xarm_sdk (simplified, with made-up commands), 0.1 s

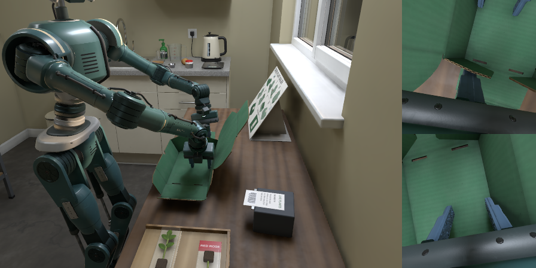R 486 3 18, 0 46 -89, 100 -1 0, 56. L 504 140 62, 18 -24 -96, -98 -3 -17, 0. Base. Camera 619 -1022 618, -12 90 -41, 99 12 -2
right.set_servo_cartesian([485.8, 3.0, 17.9, 179.9, -27.3, 89.6])
right.set_gripper_position(433)
left.set_servo_cartesian([503.7, 139.6, 62.4, -169.7, -13.8, -90.7])
left.set_gripper_position(0)
base.move(0.0, 0.0, 0.0)

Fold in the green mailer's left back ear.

right.set_servo_cartesian([484.7, 2.3, 10.0, 179.9, -26.9, 89.6])
right.set_gripper_position(437)
left.set_servo_cartesian([497.2, 99.9, 49.0, -170.6, -20.8, -90.9])
left.set_gripper_position(1)
